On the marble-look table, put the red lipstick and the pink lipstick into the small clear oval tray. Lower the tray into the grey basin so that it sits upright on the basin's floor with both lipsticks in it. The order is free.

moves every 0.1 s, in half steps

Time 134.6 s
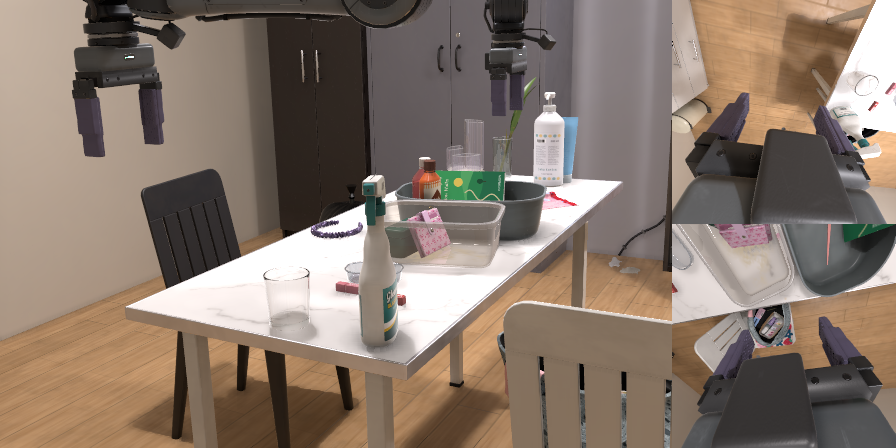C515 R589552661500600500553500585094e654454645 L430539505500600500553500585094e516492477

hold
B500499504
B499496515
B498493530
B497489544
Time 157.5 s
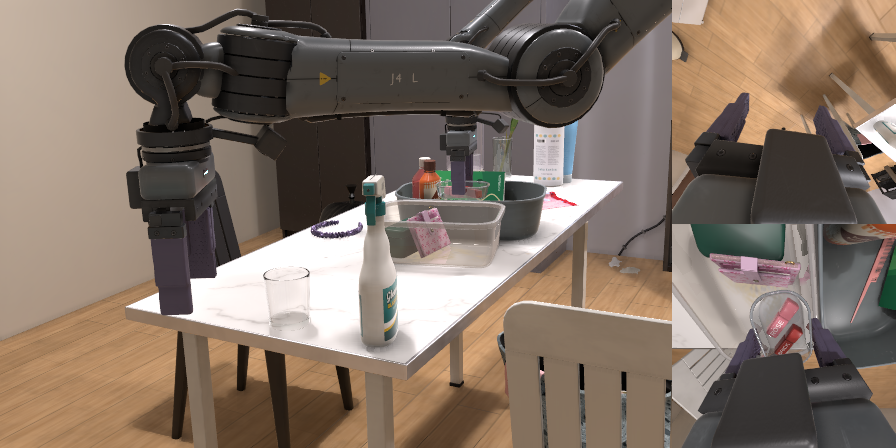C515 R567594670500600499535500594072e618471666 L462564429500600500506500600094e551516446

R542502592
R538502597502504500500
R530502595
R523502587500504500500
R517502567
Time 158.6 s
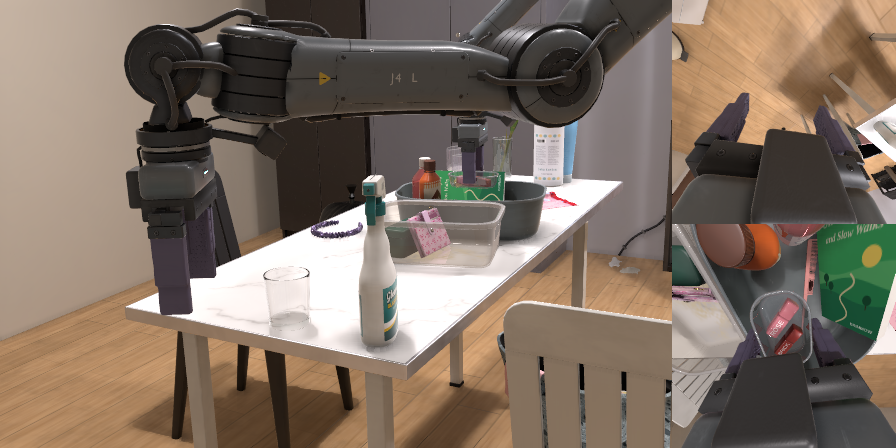C515 R577595700500600500539500592072e619472666 L462564429500600500506500600094e551516446

R500544502
R500560500
R500568500
R500572502e465554483
R500570502
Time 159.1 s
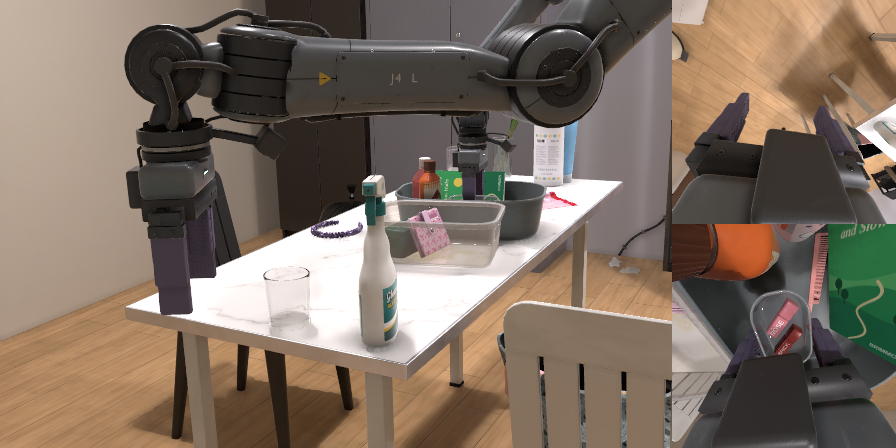C515 R577611700501600499539501592072e611485663 L462564429500600500506500600094e551517446

R498554502
R502542500
R500532500
R500526500
R500514500
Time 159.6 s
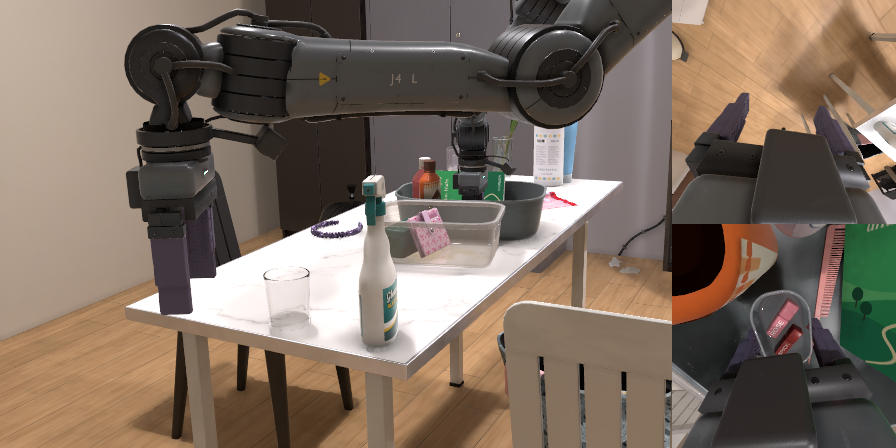C515 R577623700500600500539500592072e605496658 L462564429500600500506500600094e551517446

hold
hold
R500500500
hold
hold
hold
R500500500500500500510
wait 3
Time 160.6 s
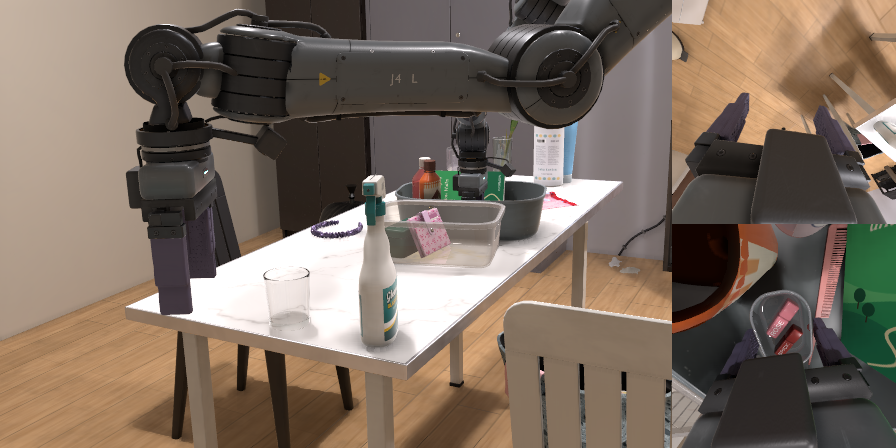C515 R577623700500600500539500592082e605497658 L462564429500600500506500600094e551517446

hold
hold
R500494500
R500478500
R500460502
R502440502
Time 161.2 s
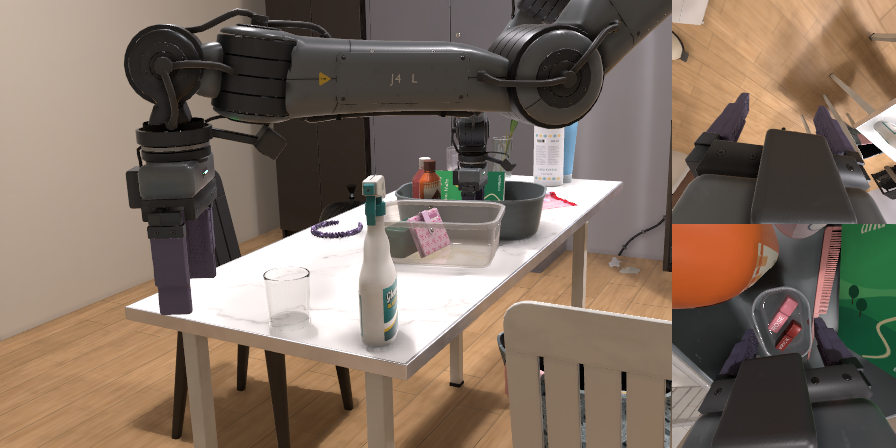C515 R577619700500600500539500592082e608492660 L462564429500600500506500600094e551517446

R500428500
R500422500
R500424500500500500512
R500426500
R500436500
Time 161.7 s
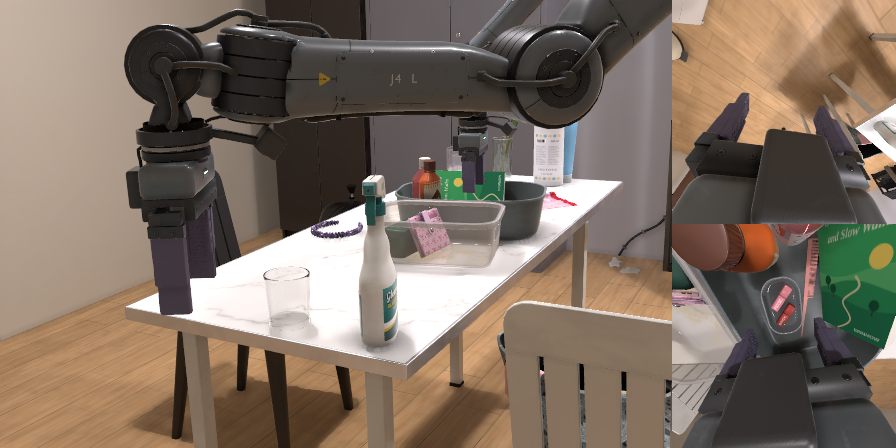C515 R577598700500600501539500592082e618474666 L462564429500600500506500600094e551517446

R500454500
R500472500
R500486500
hold
hold
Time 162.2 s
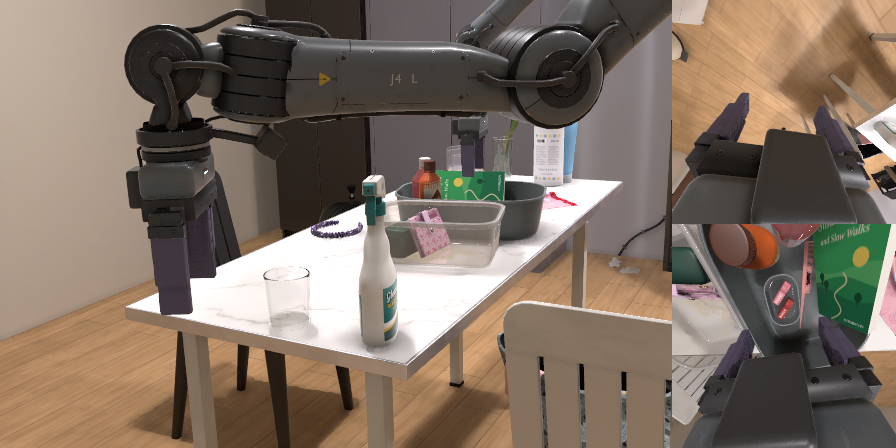C515 R577590700500600500539500592094e621469666 L462564429500600500506500600094e551517446

hold
hold
hold
hold
hold
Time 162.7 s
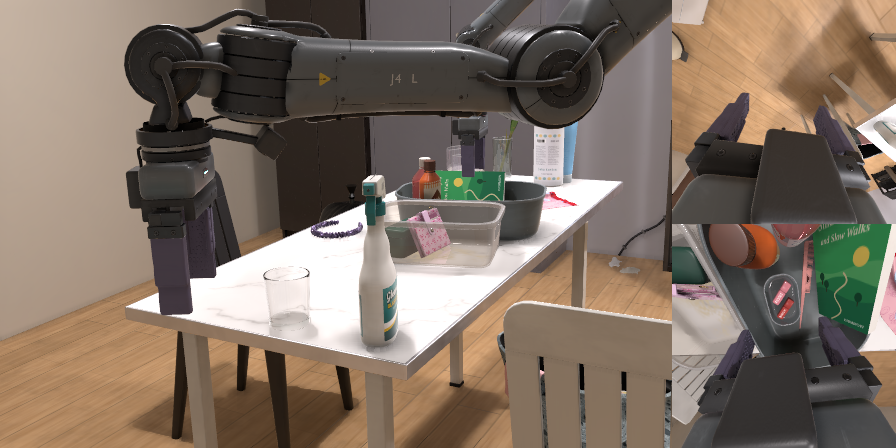C515 R577590700500600500539500592094e621469666 L462564429500600500506500600094e551517446

hold
hold
hold
hold
hold
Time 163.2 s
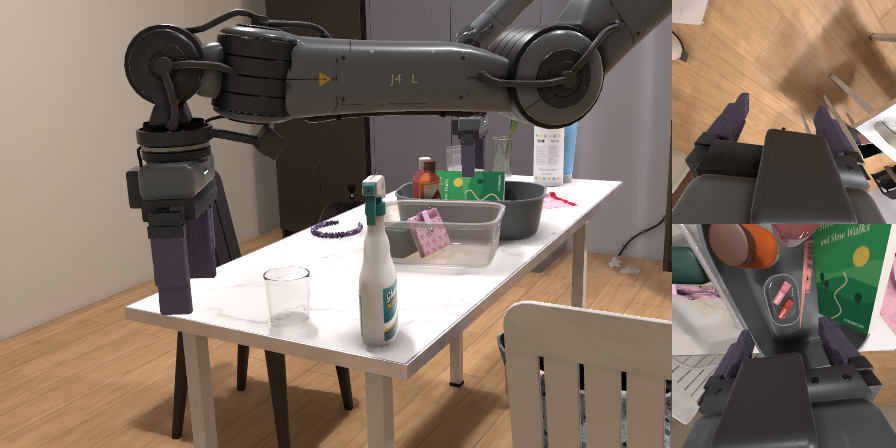C515 R577590700500600500539500592094e621469666 L462564429500600500506500600094e551517446

done
